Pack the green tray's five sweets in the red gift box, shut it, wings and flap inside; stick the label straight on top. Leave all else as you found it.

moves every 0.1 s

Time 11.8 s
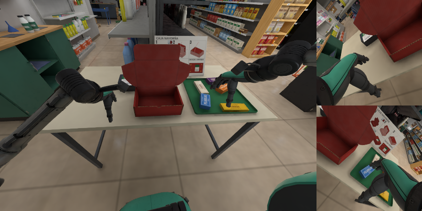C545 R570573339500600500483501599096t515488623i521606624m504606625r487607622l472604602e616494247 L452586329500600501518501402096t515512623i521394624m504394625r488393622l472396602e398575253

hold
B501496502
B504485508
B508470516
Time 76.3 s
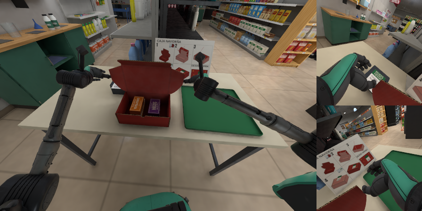C545 R543576370462555574588498547044t515518624i521577625m504577625r487578621l472580609e608564276 L431574377548555569581502442045t515482624i521423625m504422625r488422622l473420609e420590256

R488500478499502500500 L509500477500498500500
R488500477500503500500t500494501 L509500477500497500500t500506501
R485498478500504501500t501490501 L512498478500496500500t501510501
R482496481500503501500t502487501 L516496480500497499500t502513502
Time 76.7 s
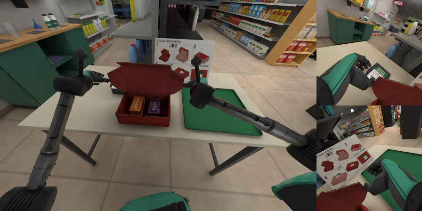C545 R538575360465555576590498543037t513525623i521577625m504577625r487578621l472580609e606567276 L434573368544555571584502446038t513476623i521423625m504422625r488422622l473420609e421594249

R480494485500502500500t503486501 L520494483t503514501
R479493490500500500500t503487501i500501500m500501500r500501500l500501500e484506513 L521492487t503513501i500499500m500499500r500499500l500499500
R478491496500496500500t503488500i500503500m500503500r500503500l500503500e488501512 L522490493500504500500t504512500i500498500m500498500r500498500l500498500
R479490502500492500500 L522491499500509501500t503510500i500497500m500497500r500497500l500497500
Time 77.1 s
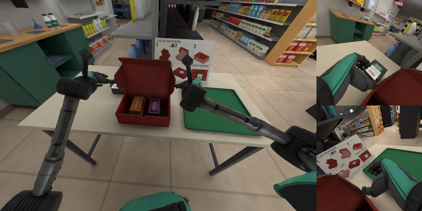C545 R530572356464555576590498544051t515512625i521578625m504578625r487579621l472581609e601569281 L442571362545555571584502446051t515488624i521422625m504422625r488421621l473419609e424596248

R485492505500487500500t503490500i500504500m500504500r500504500l500504500 L516492503500514501500t503510500i500496500m500496500r500496500l500496500
R491494506501483499500i500504500m500503500r500503500l500503500 L510494505501517500500t502508500i500496500m500496500r500496500
R494495506502481499500t502492500i500505500m500505500r500505500 L506495505501518500500t502508499i500496500m500496500r500496500l500496500e481490503
R494496506501481499500t502493499i500504500m500504500r500504500l500504500 L505496505501518500500t501508499i500496500m500496500r500495500l500496500
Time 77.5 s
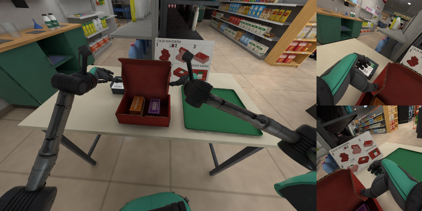C545 R524570358449555566578496563063t516505625i521583625m504583625r487583621l472585609e605566278 L448568364559555559569503428063t516495624i521417625m504417625r488417622l473414609e419593250

R496497506501481499500i500503500m500504500r500504500l500503500 L504498505501519501500t501506499l500498500
R497498506501481499500t501495499i500503500m500503500r500503500l500504500 L503498506501519501500t500505500i500496500m500496500r500496500l500498499
R497498506500481499500 L502498506500518500500r500498500
R497498506500481499500t500497500i500503500m500503500r500503500l500503499 L503499506500518500500i500497500m500497500r500497500l500497499
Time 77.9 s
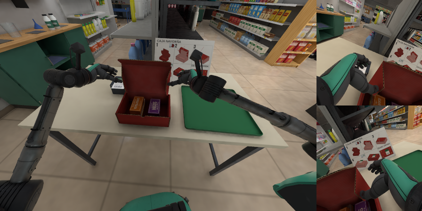C545 R522569361433555550557495582071t516501624i521587626m504587625r487587622l472590609e612560274 L451567366573555541546505411072t515500624i521413625m504413625r488412622l473411609e413588253

R497498506501481499500e511483493 L503499506501518501500t501501500i500498500l500499500
R497498506501481499500i500503500m500503500r500503500l500502499e509484495 L503499506501518501500i500498500m500498500r500498500
R497498506501482499500t501500501e505487498 L503498506501518501500t501500500l500499500
R496499505501482499500t500503501i500501500m500501500r501500500 L504498505501518501500t500497500
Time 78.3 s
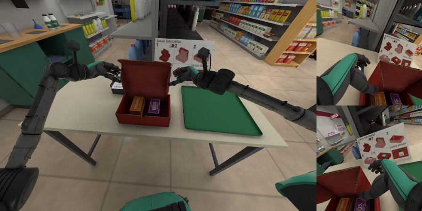C545 R520569363423556530532494595076t515499624i521590626m504590625r487590622l472592608e616553272 L452567368580556520520507402075t515501624i521410625m504410625r488410622l473409609e411582259

R495499503501482498500t500506501i500498500m500498500 L505499502501518501500t500494501i500502500m500501500
R495500501502482498500t500511501i500495500m500497500r500499500l500499501 L506500500502518502500t500489501i500505500m500503500r500501500l500501500
R494500500502482498500t500516500i500492500m500495500 L506500499502518502500t501485501i500508501m500505500l500501500
R494500500502482498500r500499500 L506500499502518502500t501491500i500505500r500502500l500501500
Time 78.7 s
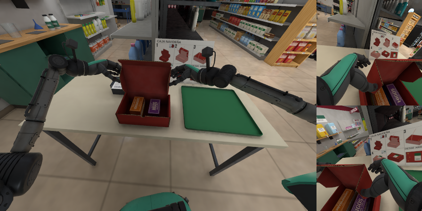C545 R518569363419558510505491599063t515508625i521585626m504587625r488590622l472592608e616550273 L455567367582558499492509401063t515492625i521415625m504413625r488410622l473410609e413576266

R494500500502481498500t501511499i500495500m500497500r500499500 L506500499502518502500t500503499i500497500m500499500
R494500500502481498500t501493499i500504500m500502500r500498500l500499500 L506500499502518502500i500496499m500498500
R493499500502481498500t501489500i500505500 L506499499502518502500t500508499i500496500r500501500
R492499499503483498500t501487500i500505500 L505499499502516502500t501505500l500501501
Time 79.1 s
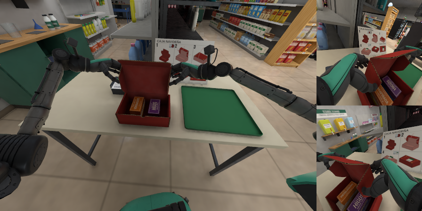C545 R515569362421560489478489597062t514509624i521585626m504587625r488588622l472590609e612552278 L458568366577560479465512407066t514494624i521413625m504413625r488412622l473410608e417567275

R495499498502489499500t501492500 L503499499502510501500
hold
Lt502499500
Rt502500500
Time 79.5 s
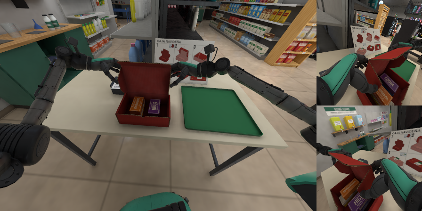C545 R514569362423561482468487594071t514502624i521587626m504587625r488588622l472590609e610554280 L458568366574561473457513411069t514497624i521412625m504413625r488412622l473411609e419563277

Rt502501500 Lt502498500
Rt502502500 Lt502497501
R499501496504500500500t501506500i500497500m500497500r500497500l500497501 L500501496503500500500t501497501r500503500l500502500
R499504488510500499500 L500504488510500499500t501490500i500504500m500502500
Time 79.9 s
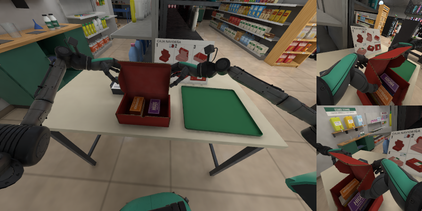C545 R514569361423561483468485594069t515503624i521587626m504587625r488587622l472590609e610554279 L458568365574562474457515411067t515495624i521412625m504413625r488413622l473411609e418564277

R500507481515500499500t500506500i500496500m500495500r500495500l501494501 L499507481515500499500t501482499i500509500m500505500r500505500l500504500
R500508478517500499500t500506500i500501500 L498507479517500498500t501471496i500514499m500508499
R499508479517500499500t500506500m500495500r500495500l500496500 L498507479517501498500t502473496i499515499m500508499r500505500l500504500
R499508480517500499500t500506500l500497499 L499508479516501498500t502477495i499515498m500507499r500503500
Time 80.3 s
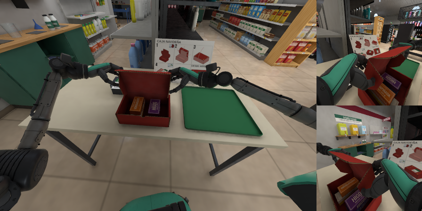C545 R514573353424565498468464588061t515509624i521586626m504582625r488582622l473584610e616553271 L457571358575565489457536417037t515472622i521420625m504420624r488418622l473416609e415578266

R499510481517500499500t500506500m500496500r500496500l500497499 L499510480517500499500t502489497i500514498m500506499l500502500
R499512481518500499500m500499500 L499513481518500498500t501497500i500514499m500508500r500507500l500507500
R498513483518500499500t501505500l500499500 L499514483518501498500t500501500i500506499m500502500r500503500l500503500
R498512486516499499500t501505500i500497500m500499500e501521484 L499514485516501498500t500502500i499498500m500496500r500499500l500498500
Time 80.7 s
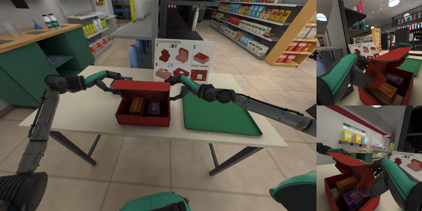C545 R514578346425564516467443575056t514512624i521587626m504580625r488578622l473580609e620553264 L457575351576564507458557429025t515466622i521425625m504428624r488424622l473422609e415588255

R498512488515499499500t502511499i500494500m500496499e496534480 L499514488514501499500t500498500i500499500m500497500r500498500l500498500
R500511490513498497500t502516498i500491499m500495499r500499500l500499500 L499513490513503502500t500499500m500498500r500498500l500498500
R502509493512495494500t502516498i500492500m500494499 L499510492513506505500t501500500i500501500m500499500r500499500l500499500
R503506496508492490500t501511499i500492500m500493500r500498500l500498500 L498506496510509509500t501501500i499500500m500497500r500497500l500497500
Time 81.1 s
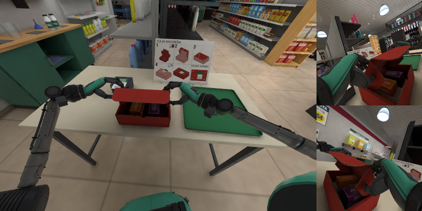C545 R514582343428564526461431561040t515524623i521582625m504577625r488578622l473580609e618566256 L456580347575564517454569444030t514467622i521421626m504424624r488421622l473419609e417593249

R504503499505490487500t501503500i500496500m500496500r500496500l500496500 L496502499507510512500t501501500
R504500500504489485500t500498500i500499500m501500500r500499500l500499500 L495500501505511514500t501504500i500495500m500495500r500495500l501497500
R504501499503489486500t500495500i500502499m500503499r500502500l500502500 L496499500504511514500t501501500i500498500m500500501r500499500l500501500
R504500499502493490500t499495500i500502500m500505500r500504500l500504500 L496489497497507511500t500508501i500494500m500496501r500496500l500497500
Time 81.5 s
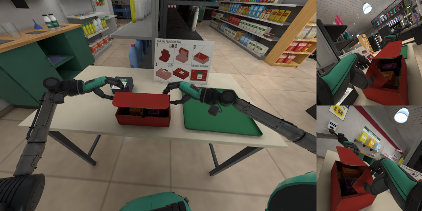C545 R516583342438576520439437549039t515525623i521583625m504576625r488576622l473578609e618564260 L454581346564576512433562459037t515471622i520418626m504420624r488417622l473415609e414587256

Rt500495500i500501500m500504500r500504500l500504500 L497479494488501506500t500509502i500499500m500500501r500501500l499500500
Rm500503500r500503500l500503500 L497473493483498504500t499515502i501495500m500495500r500496500l500495500
R500500500 L497473493483497504500t500510501i501501500m500501500r500502500l500501500e487482510
L497472493483497504500t500512501i501496500m500495500r500496500l500498500
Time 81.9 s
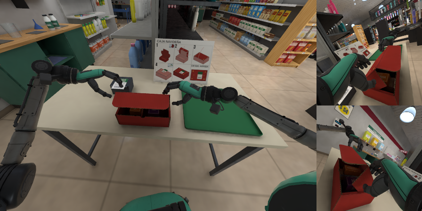C545 R517583342440578519436439547047t515521623i521586625m504580625r488580622l473582609e618563261 L452571343558582496429547447053t515483624i521414626m504417625r488415622l473412609e409579260

L498474493483497504500t500506500i500501499m500500501r500501500l499499499
L503478494485495505500t500508500i500497500m500495500r500497500l499495498
Ri500497499 L509485495489493506500t500505500i500499500r500498500
L518492496493491508500
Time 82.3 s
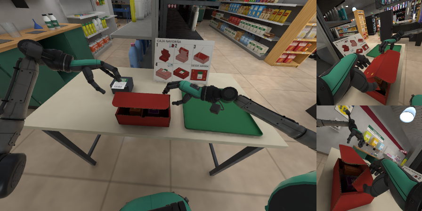C545 R517583342440578519436439547047t515521623i521586625m504580625r488580622l473582609e618563260 L454562340552583482431529434064t515492624i521412625m504414625r488413622l473414610e406573263

Ri500497500 L525498497496489511500m500499500
L529502498498487512500
L529502498499487512500
L529502498499487512500
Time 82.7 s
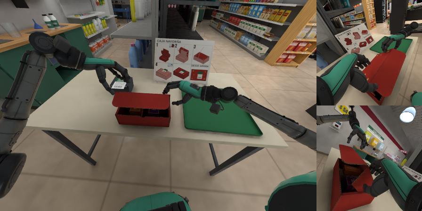C545 R517583342440578519436439547047t515521623i521586625m504580625r488580622l473582609e618563261 L464563339541590486441515421066t515494624i521412625m504412625r488412622l473413610e406572264

Ri500497500 L529502499499487512500
L529502499499487511500
L528503499498487512500
L528503498498487512500
